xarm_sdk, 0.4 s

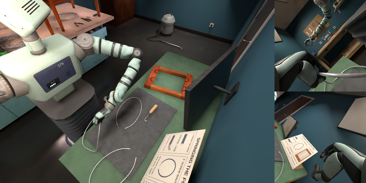R 398 -387 272, 55 39 -74, 61 42 67, 13, tips 15 22 91, 14 57 91, 5 37 62. L 332 -27 127, 0 -55 -84, 0 84 -55, 0, tips 14 -34 90, 17 -40 91, 5 -38 53. Base. Camera 720 -182 834, -37 54 -76, 82 58 1
right.set_servo_cartesian([398.0, -387.1, 272.2, 137.9, -0.2, 125.0])
right.set_gripper_position(132)
right.move_thumb(14.6, 21.8, 90.7)
right.move_index(14.3, 57.3, 91.2)
right.move_middle(5.3, 36.6, 62.0)
left.set_servo_cartesian([332.4, -26.5, 127.5, -146.7, 0.0, -179.8])
left.set_gripper_position(0)
left.move_thumb(14.3, -34.3, 90.2)
left.move_index(16.6, -39.6, 91.2)
left.move_middle(5.4, -37.7, 53.0)
base.move(0.0, 0.0, 0.0)

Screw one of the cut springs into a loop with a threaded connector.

right.set_servo_cartesian([397.7, -387.1, 272.1, 137.9, -0.2, 125.0])
right.set_gripper_position(134)
right.move_thumb(14.7, 21.3, 90.4)
right.move_index(14.5, 57.5, 91.6)
right.move_middle(5.4, 36.4, 61.3)
left.set_servo_cartesian([332.4, 1.4, 75.6, -157.6, 0.2, -179.7])
left.move_thumb(18.7, -57.0, 72.1)
left.move_index(21.7, -19.5, 70.6)
left.move_middle(5.4, -37.7, 52.9)
base.move(0.0, 0.1, 0.0)
